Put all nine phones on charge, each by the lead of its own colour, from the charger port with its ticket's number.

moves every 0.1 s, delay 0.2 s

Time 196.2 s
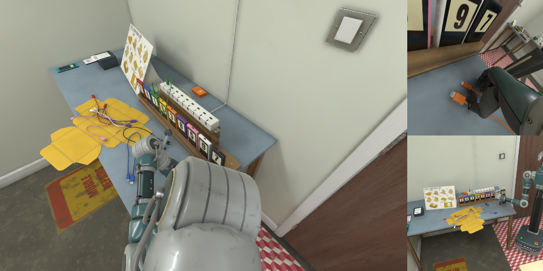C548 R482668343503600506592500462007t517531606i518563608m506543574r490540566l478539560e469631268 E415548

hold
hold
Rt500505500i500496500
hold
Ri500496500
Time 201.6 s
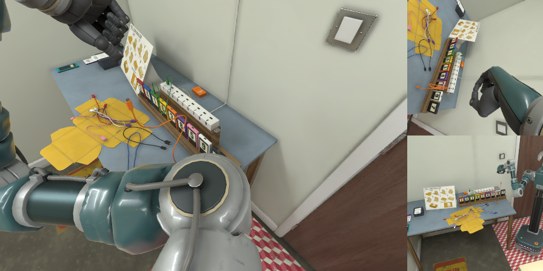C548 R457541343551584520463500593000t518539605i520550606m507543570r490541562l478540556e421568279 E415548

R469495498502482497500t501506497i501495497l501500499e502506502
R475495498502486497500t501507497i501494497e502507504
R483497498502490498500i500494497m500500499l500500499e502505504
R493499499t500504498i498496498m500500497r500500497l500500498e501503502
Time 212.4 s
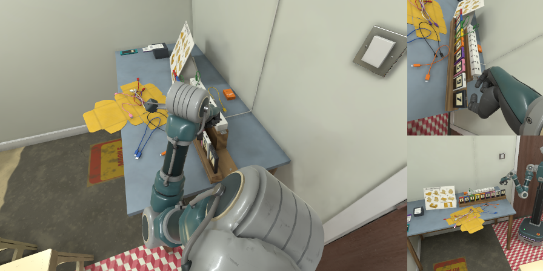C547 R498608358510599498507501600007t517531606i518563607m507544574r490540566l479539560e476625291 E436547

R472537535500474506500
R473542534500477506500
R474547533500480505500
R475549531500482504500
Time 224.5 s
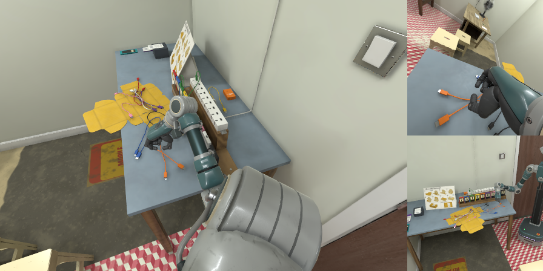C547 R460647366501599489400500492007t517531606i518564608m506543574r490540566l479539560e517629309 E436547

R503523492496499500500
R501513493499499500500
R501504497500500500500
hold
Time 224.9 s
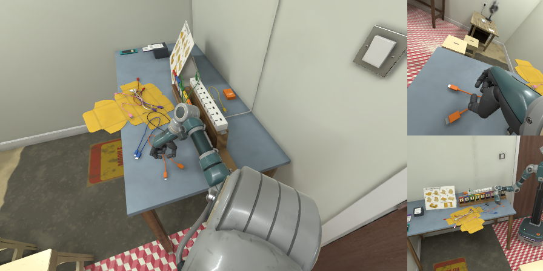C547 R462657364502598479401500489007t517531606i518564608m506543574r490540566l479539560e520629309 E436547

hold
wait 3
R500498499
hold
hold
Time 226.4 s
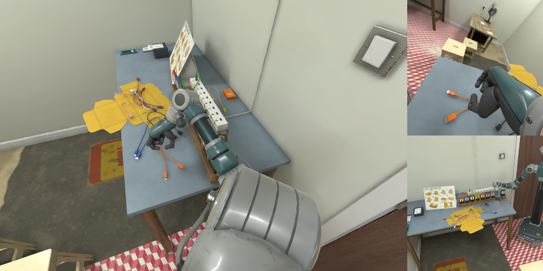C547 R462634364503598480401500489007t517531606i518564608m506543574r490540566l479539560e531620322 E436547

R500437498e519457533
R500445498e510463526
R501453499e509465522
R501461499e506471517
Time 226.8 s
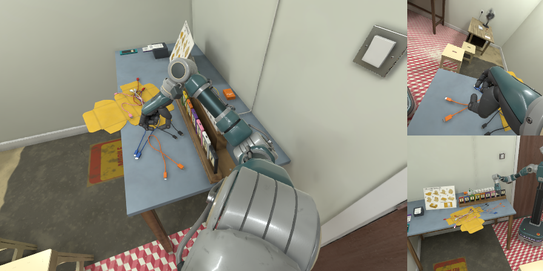C547 R461608364503598480401500489007t517531606i518564608m506543574r490540566l479539560e539602336 E436547

R501469499
R500483498
R500494498
hold
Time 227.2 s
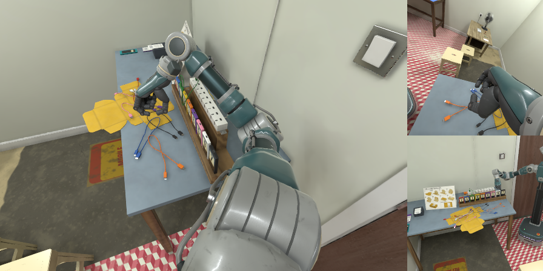C547 R461596364502598480401500489007t517531606i518564608m506543574r490540566l479539560e541594341 E436547

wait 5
R501497499
R501491498e500491500
R501482498e500483500
R500477498e500478500
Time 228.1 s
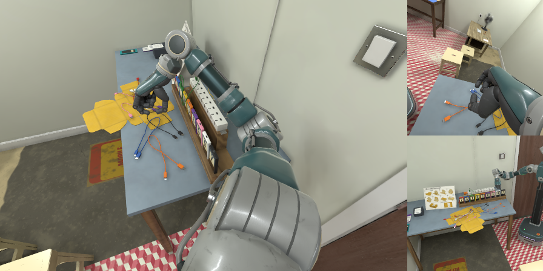C547 R462595364502598480401500489007t517531606i518564608m506543574r490540566l479539560e540593341 E436547

R500478498e499479500
R500483499e500482499
hold
hold
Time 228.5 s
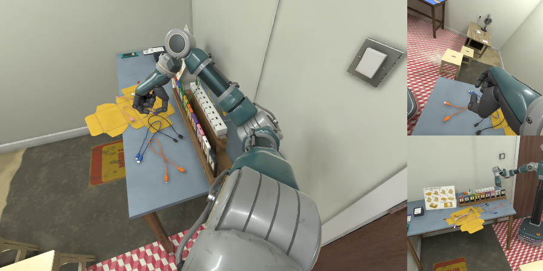C547 R461595363502598480401500489007t517531606i518564608m506543574r490540566l479539560e540593341 E436547

hold
hold
hold
hold
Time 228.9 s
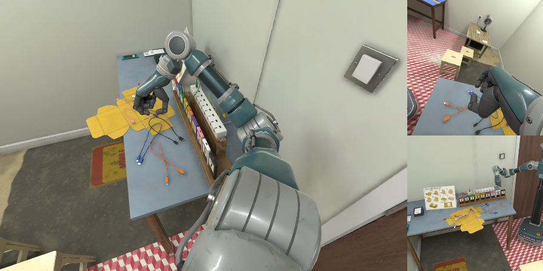C547 R461596364502598480401500489007t517531606i518564608m506543574r490540566l479539560e540594341 E436547

R501501499
R500507502501500501500e497509496
R499517506503500503500e493518492
R498527509504500504500e489527486
R498536510505500503500e486533481
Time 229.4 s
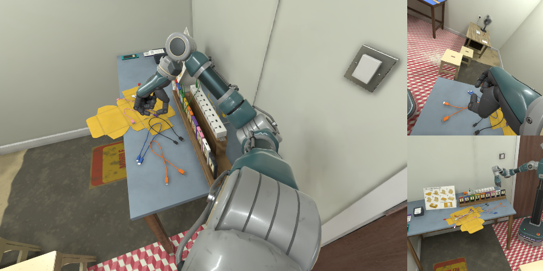C547 R461599365500598481401498489007t517531606i518564608m506543574r490540566l479539560e539597339 E436547

R499544509505500503500e482537476
R499550507506500502500e480539472
R499555503505500501500e478538468
R500557498504500499500e476536466
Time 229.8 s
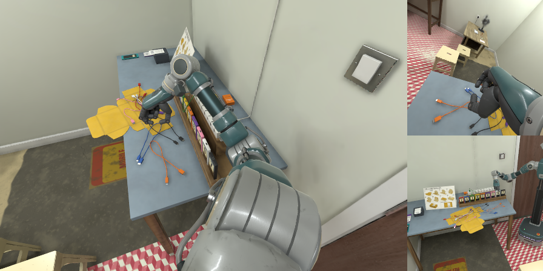C547 R460617370496599488401494489007t517531606i518564608m506543574r490540566l479539560e532612329 E436547

R500556493504499498500e477531465
R501552489503499497500e479526466
R501545487502498497500e481520470
R501535487501498497500e485514477
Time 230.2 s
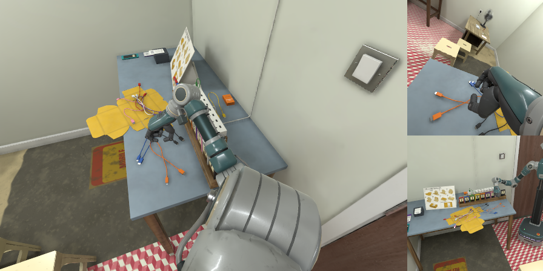C547 R460641368498600492401497488007t517531606i518564608m506543574r490540566l479539560e523626314 E436547

R500523489e490509485
R501511494500499499500e495504493
R501503497
hold
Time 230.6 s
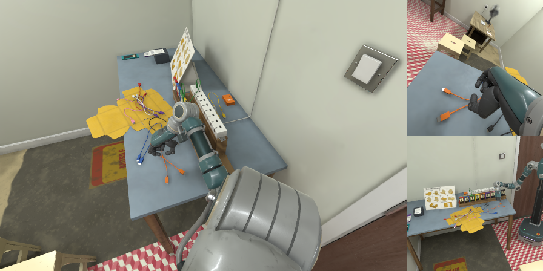C547 R461652365500600493401499486007t517531606i518564608m506543574r490540566l479539560e519630307 E436547

hold
R500509503
R500520507
R500528506
R501530500501501500500
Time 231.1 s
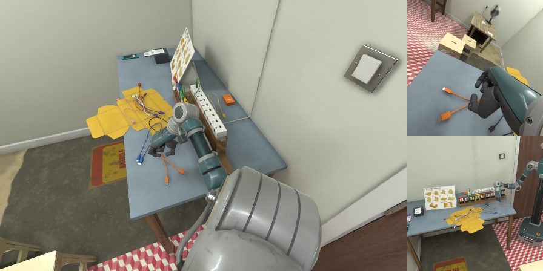C547 R461655366501600492401500485007t517531606i518564608m506543574r490540566l479539560e519630307 E436547

R502528494
R502522491
R501512494
hold
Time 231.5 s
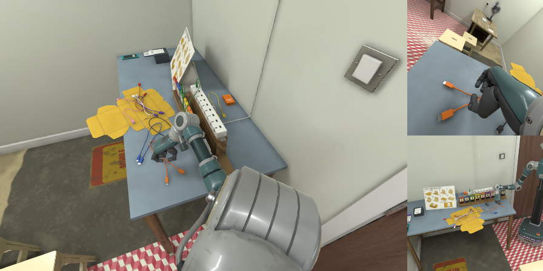C547 R461667366501600493401500486007t517531606i518564608m506543574r490540566l479539560e520632304 E436547

R500500499
hold
R501500497
R501504490500498500500
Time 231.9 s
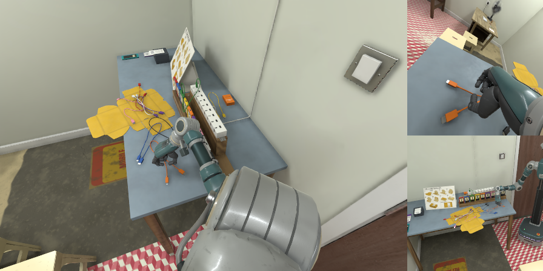C547 R461669365501600493401500486007t517531606i518564608m506543574r490540566l479539560e520632303 E436547

R501509482500496500500
R501514478500495500500
R501517480500496500500
R501518487e499503491
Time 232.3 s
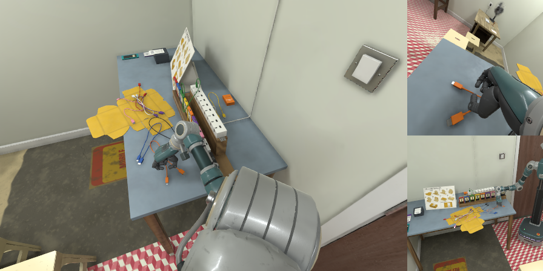C547 R461673360501600493402500482007t517531606i518564608m506543574r490540566l479539560e522634299 E436547

R500515495
R500508499
hold
Rt500502500i500497500
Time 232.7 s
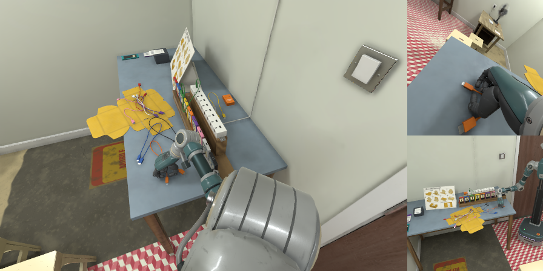C547 R461679357501600493402500480007t517531606i518563608m506543574r490540566l479539560e522635297 E436547

Rt500504500i500495500
hold
Rt500503500i500495500
Rt500502500i500495500
Rt500502500
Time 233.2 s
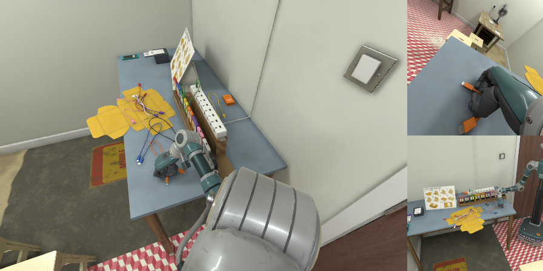C547 R461679357501600493402500480002t517534606i518559607m506543574r490540566l479539560e522635297 E436547

Rt500502500i500496500
Rt500502500i500496500
Rt500503500i500496500
Rt500498500i500501500
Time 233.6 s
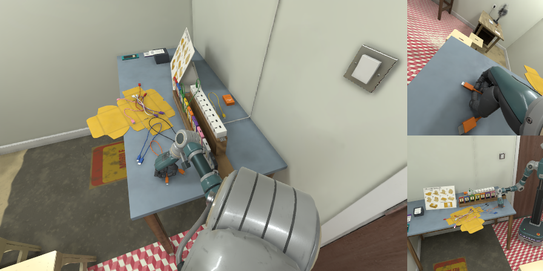C547 R461679357501600493402500480000t517537606i519554607m506543574r490540566l479539560e522635297 E436547

Rt501502499i501497499m500500499l500500499
Rt501506497i501494497m500500497r500500497l500500497
Rt501509496i501491496
Rm500500497r500500497l501500497
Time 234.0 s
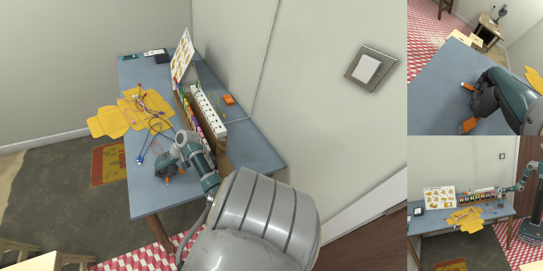C547 R461679357501600493402500480000t518537606i519553607m506543574r490540566l479539559e522635297 E436547

Rm500500497r500500497l501501497
Rm500500497
Rm500500497r500500497l500500498
R501499499t501510495i502491495m500500497r500500497l500500498
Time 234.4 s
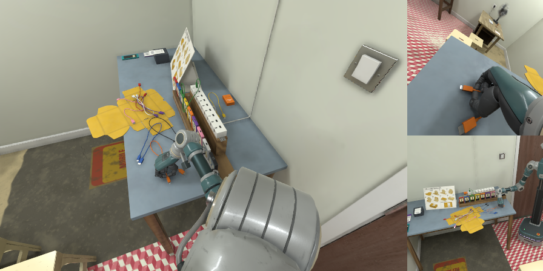C547 R461679357501600493402500480000t518538606i519552607m507544570r491540562l479539556e522635297 E436547

R501489499t502517490i503485490m500500497r499501498
R501476500501500500500t503519488i504483488m500500497r499501498l500501498
R500462500504499500500t502515491i503487491m500500497r500501498
R500453499507500501500t501510495i502491495r500501498l500501498
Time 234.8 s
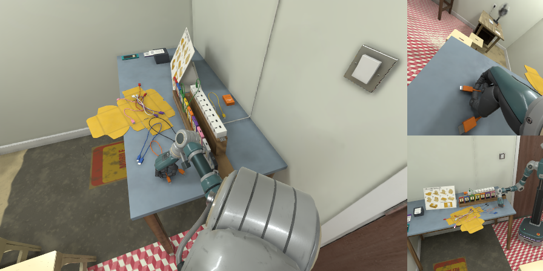C547 R461677357501600493402500480000t518539605i519552607m507544566r490540558l479540553e522635297 E436547

R500445499514500503500t501509496i502492496m500501498e505501497
R501441498520500504500t501511494i502490494r500501499l500501499e507502494
R501439498522500504500t502514492i503487492r500502499e508501496
R501439498522500504500t502516490i503485490e506499501
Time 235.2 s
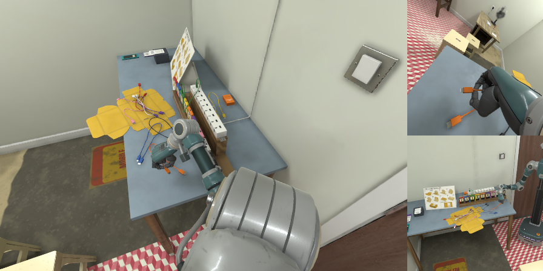C547 R461656357498600508402500480000t518539606i519551607m507544563r490541556l478541551e525635296 E436547

R501439499521500504500t503518488i504484488e503497507
R501438500520500504500t503520487i504482487e501495513
R500437500519500504500t503521486i504482486e498493519
R500437500518500504500t503520486e495490525
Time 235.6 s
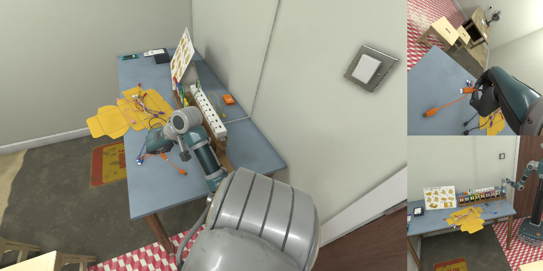C547 R461630359492592538402500480000t518540605i520550606m507545562r490543555l478542550e527634298 E436547

R499437500516499503500i504482487e492487531
R500437501515499503500t503520486i504482486e493481538
R500437503514500503500t503518488i504483488e505472546
R500436503513500502500t502515491i503486491m500501499e517460554
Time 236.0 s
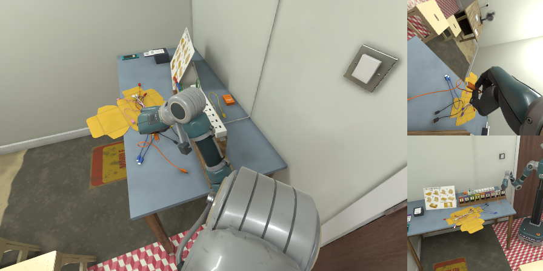C547 R461607360488581558402500480000t518541605i520550606m507545562r490543555l478542550e524631306 E436547

R499435504511500502500t501510494i502490494r499501499l500501499e517451556
R498436505510500502500e514446552
R497436507508500502500t502513492i503488492m500500501l500500501e505446545
R495438512507499502500t502515490i503486490r500500501
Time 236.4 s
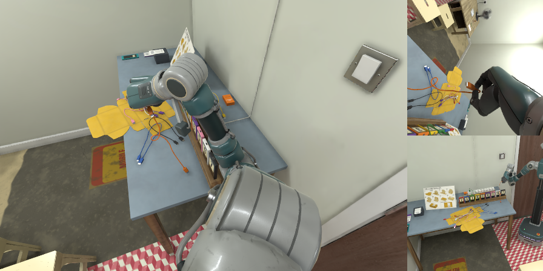C547 R460576362485567573402500480000t518541606i520550607m507546561r490544555l478542550e529609333 E436547

R490452525506499502500t503517488i504484488
R486469537504500501500t503519486i504482486
R485482541503500501500t504521484i505481484
R486487538
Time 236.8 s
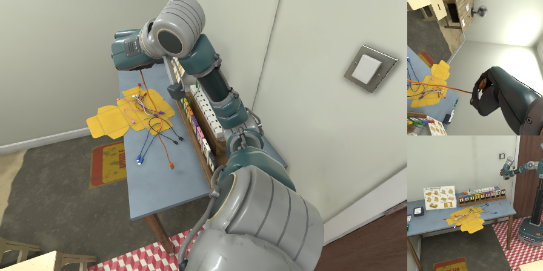C547 R457554371484559579402500480000t518541606i520550607m507545562r490544556l478542551e529590345 E436547

R488490530
R491492522
R495496511
R498498503
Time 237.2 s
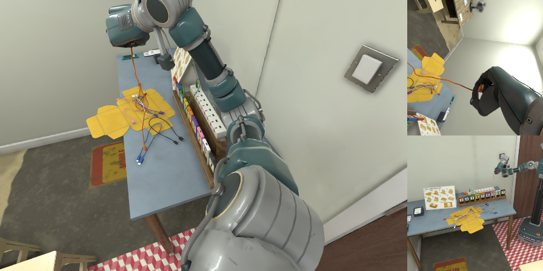C547 R451549386484558580402500480000t518541606i519550607m507545562r490544556l478542551e528584348 E436547

R500499499501500500500
hold
hold
hold
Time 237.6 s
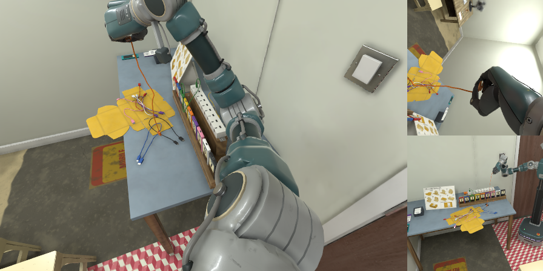C547 R451548388484558580402500480000t518541606i519550607m507545562r490544556l478542551e527583348 E436547

hold
hold
hold
hold
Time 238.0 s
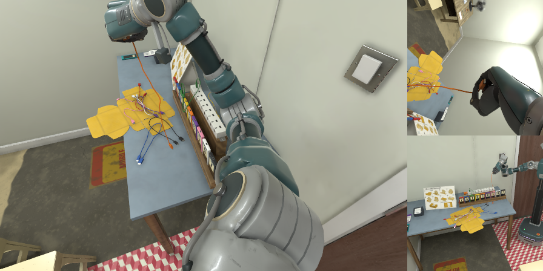C547 R451548388484558580402500480000t518541606i519550607m507545562r490544556l478542551e527583348 E436547

hold
hold
hold
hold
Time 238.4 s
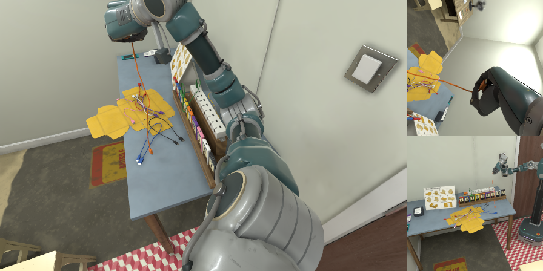C547 R451548388484558580402500480000t518541606i519550607m507545562r490544556l478542551e527583348 E436547

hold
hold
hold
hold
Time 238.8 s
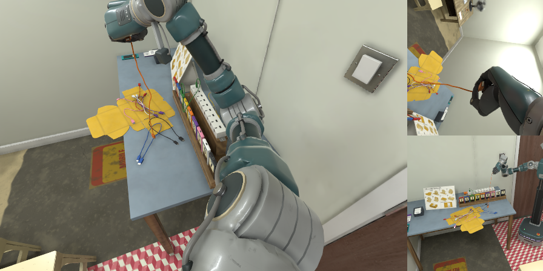C547 R451548388484558580402500480000t518541606i519550607m507545562r490544556l478542551e527583348 E436547

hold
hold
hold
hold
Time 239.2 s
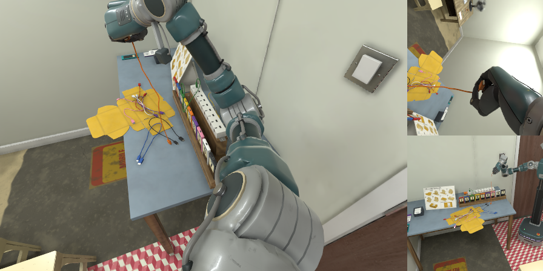C547 R451548388484558580402500480000t518541606i519550607m507545562r490544556l478542551e527583348 E436547

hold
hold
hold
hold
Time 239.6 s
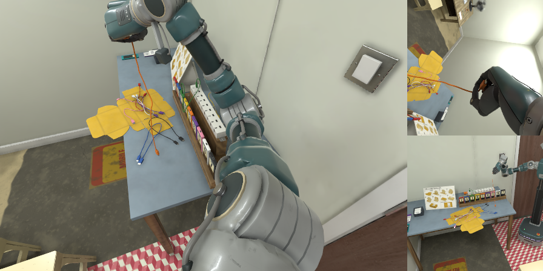C547 R451548388484558580402500480000t518541606i519550607m507545562r490544556l478542551e527583348 E436547

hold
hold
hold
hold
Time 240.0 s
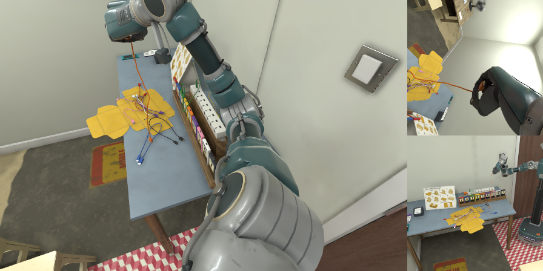C547 R451548388484558580402500480000t518541606i519550607m507545562r490544556l478542551e527583348 E436547

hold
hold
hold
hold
